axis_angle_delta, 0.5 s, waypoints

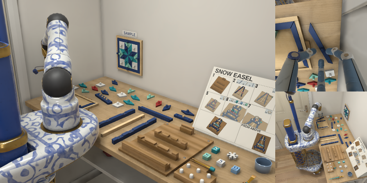R 336 513 60, 1 1 -100, 60 80 1, 31, tips 0 -24 147, 21 12 147, -21 12 146. Base. Camera -516 -963 696, 67 64 -37, 69 -72 0

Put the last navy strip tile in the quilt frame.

position: 0.3 0.3 -3.2; rotation: 0.14 0.34 -0.93 0.5; gripper: 1.3; thumb: 0.0 1.0 0.0; index: -0.9 -0.4 0.0; middle: 0.8 -0.4 0.0
base: 0.0 0.0 0.0
